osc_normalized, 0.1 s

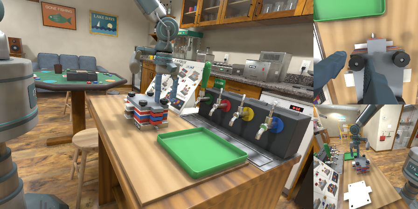R 581 -320 120, 0 -1 -100, -90 44 0, 41. Camera 228 -828 295, 53 79 -30, 84 -53 10

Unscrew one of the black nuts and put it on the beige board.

[0.017, 0.019, 0.002, 0.008, 0.001, -0.356, 0.08]
